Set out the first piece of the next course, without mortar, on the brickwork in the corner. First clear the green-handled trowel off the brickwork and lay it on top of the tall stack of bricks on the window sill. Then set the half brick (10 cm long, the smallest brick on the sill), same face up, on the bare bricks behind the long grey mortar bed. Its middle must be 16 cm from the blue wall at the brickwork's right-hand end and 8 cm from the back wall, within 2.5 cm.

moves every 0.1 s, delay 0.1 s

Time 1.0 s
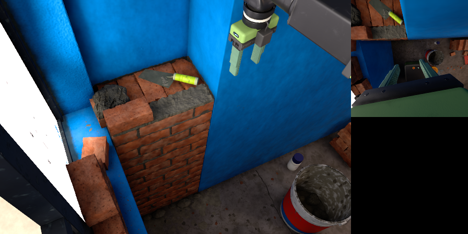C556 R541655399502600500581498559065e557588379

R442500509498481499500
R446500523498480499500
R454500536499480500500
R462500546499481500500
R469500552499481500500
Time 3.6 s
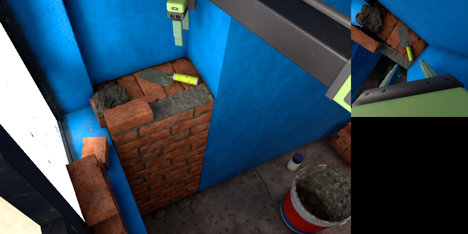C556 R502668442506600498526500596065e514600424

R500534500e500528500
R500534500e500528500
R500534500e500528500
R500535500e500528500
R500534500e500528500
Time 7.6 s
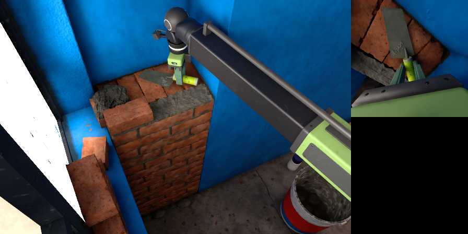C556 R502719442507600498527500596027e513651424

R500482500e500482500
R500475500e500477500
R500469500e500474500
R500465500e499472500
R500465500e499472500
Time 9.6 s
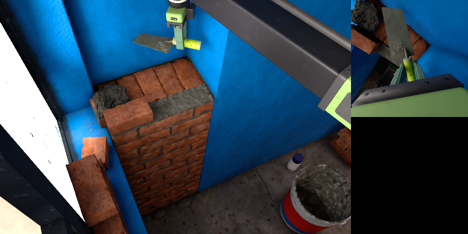C556 R502674442507600498526500596027e513607424

R500488500
hold
R500499500
hold
hold
R496499487
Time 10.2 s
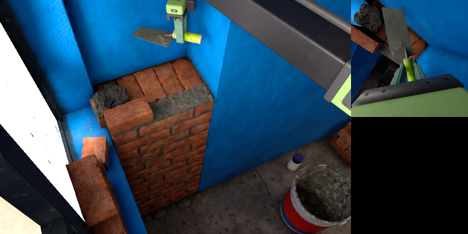C556 R502668442507600498527500596027e513601424

R490499473
R483499455500504501500
R479500444500508501500
R476500437500510501500
R476500436500511500500
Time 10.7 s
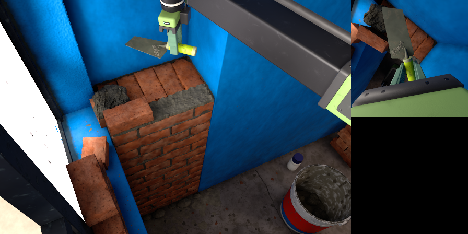C556 R495668423506600498533500594027e508601407

R476500435499512500500
R476499435499512500500
R476500435499512501500
R475500436500512501500
R475500436500512501500
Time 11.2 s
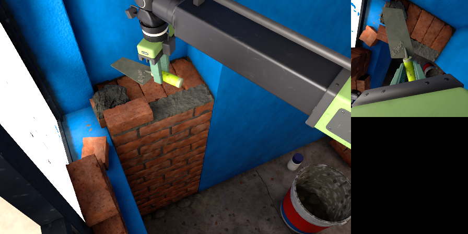C556 R485668395506600497550500587027e501601382

R476499436500512501500
R476499436499512501500
R476499436499512500500
R476500435499512500500
R476500435499512500500
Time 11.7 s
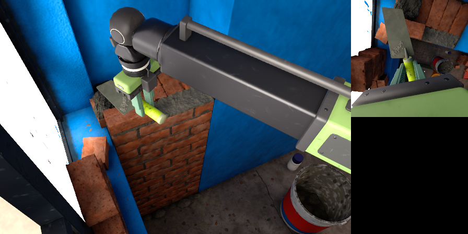C556 R476668370505600496563500577027e495601362

R476500435500512501500
R476500436500512501500
R476500436500512501500
R475500436499511500500
R475500435499508500500
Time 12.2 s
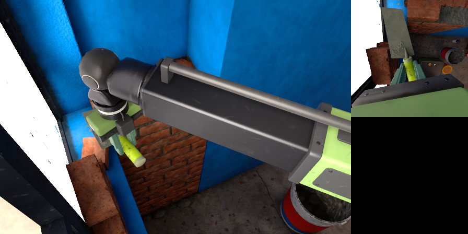C556 R465668339504600495578500563027e485601333

R476500437
R480500444
R484500455
R489500469
R492500481
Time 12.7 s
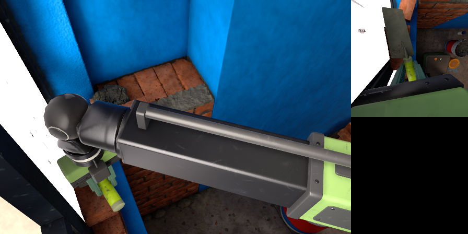C556 R457668316504600495580500560027e478601314

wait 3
R500500500
hold
hold
R501505500e501506499
R501513500e501513499
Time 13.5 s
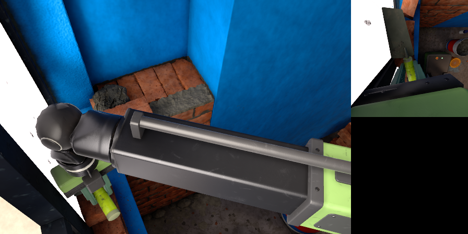C556 R456668314504600494580500560027e477602312

R500520500e501521500
R500522500e500522500
R500516500e500517500
hold
hold
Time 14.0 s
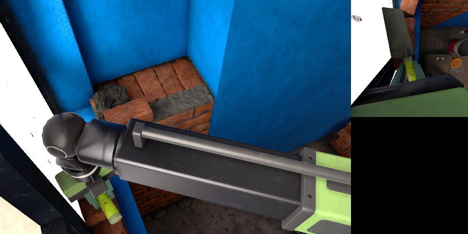C556 R456676314504600494580500560027e477609312

hold
R499500501
hold
hold
R500501500500500500528
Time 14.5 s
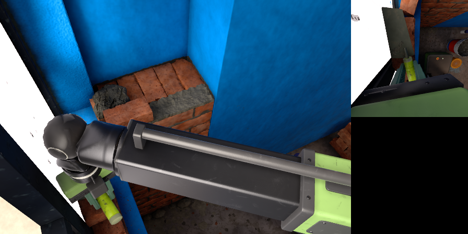C556 R456676314504600494580500560027e477609312

hold
hold
hold
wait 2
R500497501
R500490501e501491500
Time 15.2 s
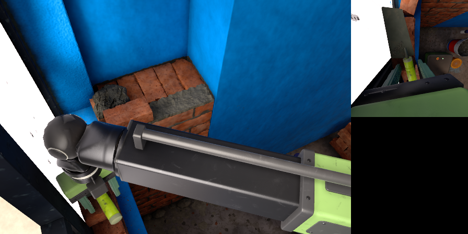C556 R456676314504600494580500560055e477609312

R500482500e501482500
R500475500e501476499
R500473500e501473499
R500477500e501477499
R500486500e501486499
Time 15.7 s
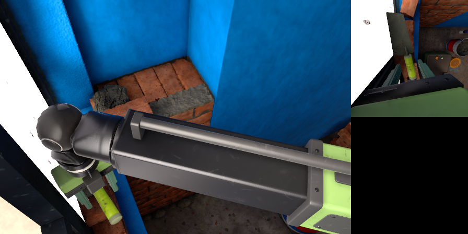C556 R456666314504600494580500560055e477600312

hold
hold
hold
R499500507501492501500
R497500515501483501500
R495500525502472502500
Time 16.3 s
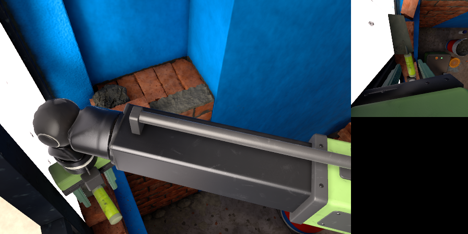C556 R456665315504600495577500564055e477598313

R494500531502465502540
R493500534503460502540
R493500534503459501540
R492500535504459501531
R492500535504459500500
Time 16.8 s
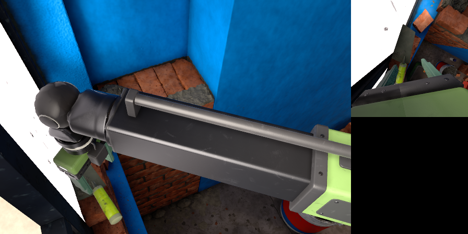C556 R453665327503600500539499592083e475598320

R491499534504459500500
R490499534503459499500
R489499534504459498500
R488500534504459498500
R487500532504459498500
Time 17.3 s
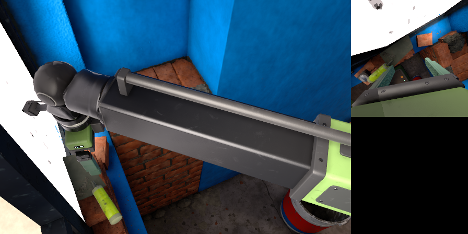C556 R449665342502600506478495597100e471598330

R486499532504459497500
R485498532504459497500
R483498532504459496500
R483498531505459496500
R482498531505459495500
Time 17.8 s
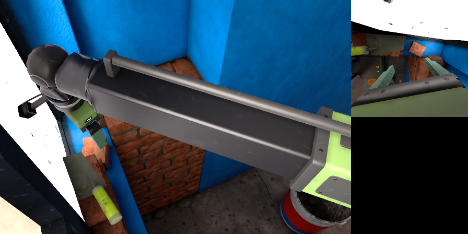C556 R442665357500599513421492561100e464598340

R482498530505460495500
R482498530505461494500
R484498526504465495500
R487499521503471495500
R491499514503480497500
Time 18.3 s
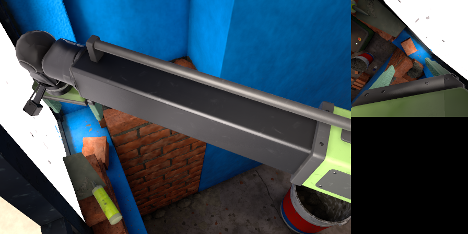C556 R434664369499598519400497508100e457598347

R495499509502488498500
hold
R499500502
R499500501500499500500
hold
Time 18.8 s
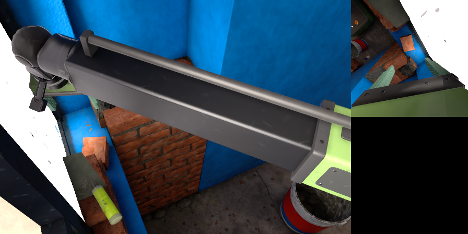C556 R432664372498598521400500493100e456598349

R500500500
hold
R500503500
R500508500e500508499
R500514500e500515499
R500521500e500520500
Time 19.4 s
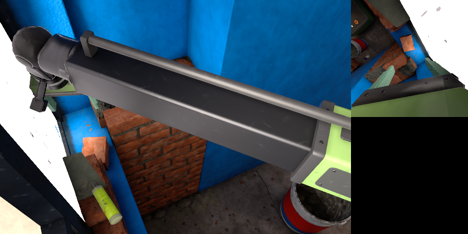C556 R432665372498598521400500492100e456599349

R500527500e500525501
R500533500e500528502
R500535500e500528503
R500535500e500528502
R500534501e500528501
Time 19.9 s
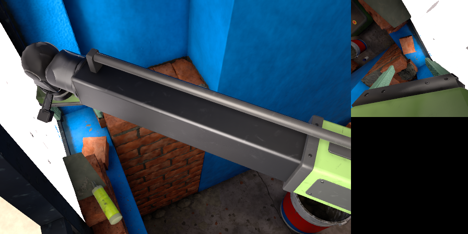C556 R432675372498598520400500492100e456610349

R500533501e500528500
R500534501e500528500
R500534500e500528500
R500533500e500528500
R500534500e500528500
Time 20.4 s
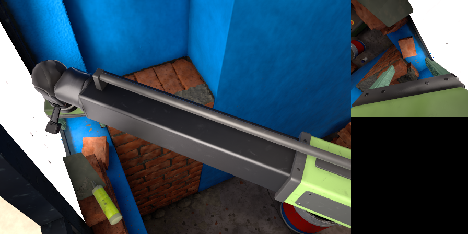C556 R432688372498598520400500492100e456622349

R500533500e500528499
R500533500e500528500
R500534500e500528500
R500534500e500528500
R500533500e500528500
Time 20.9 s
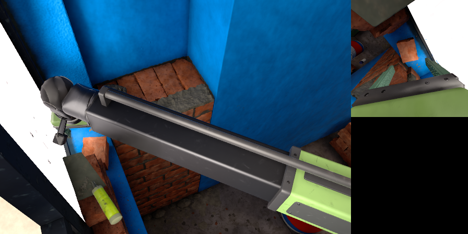C556 R432700372498598520400500492100e456635349

R500532500e500528499
R500529500e501528498
R500523500e501524497
R500515500e501516498
hold
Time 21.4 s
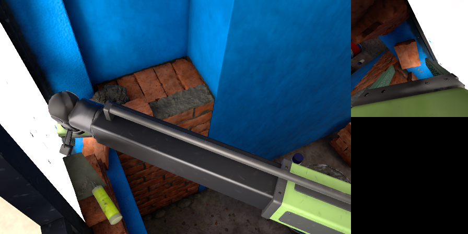C556 R432712372498598521400500492100e456647349

hold
hold
R500500500
R500504500e500504499
R500512500e500512500
R500521500e500520500
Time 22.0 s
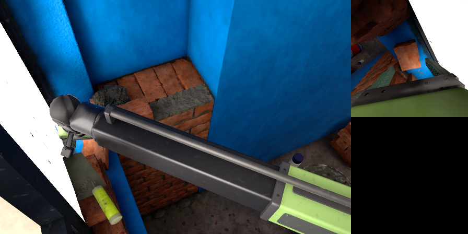C556 R432715372498598521400500492100e456650349

R500528500e500526501
R500531500e500528501
R500529500e500528500
R500523500e500523499
hold
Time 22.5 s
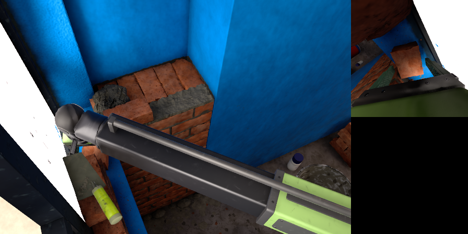C556 R432726372498598521400500492100e456661349

hold
hold
R500499500500500500460
hold
hold
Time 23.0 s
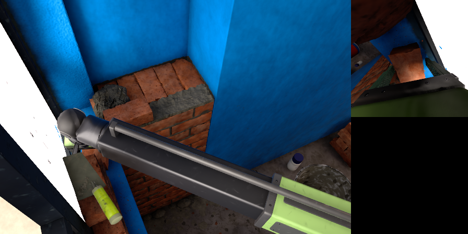C556 R432728372498598521400500492091e456663349

hold
hold
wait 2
R500496500e500496500
R500489500e500489500
R501480500e500481500
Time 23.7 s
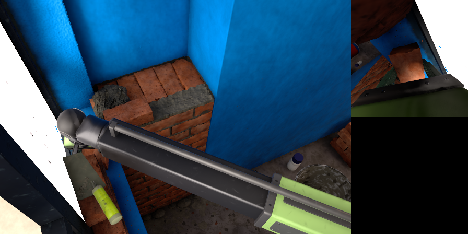C556 R432728372498598521400500492076e456662349

R501472500e500475499
R501464500e501473495
R500462500e501472494
R500463499e501472496
R501463499e500472498
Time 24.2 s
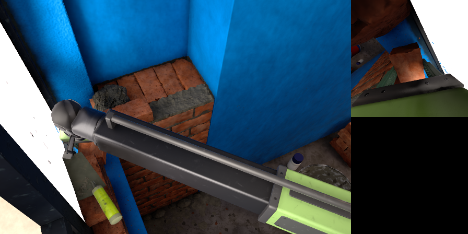C556 R432715372498597523400500492076e456650348

R501463500e500472499
R501463500e500472499
R500464500e500472499
R500463499e500472499
R501464499e500472499
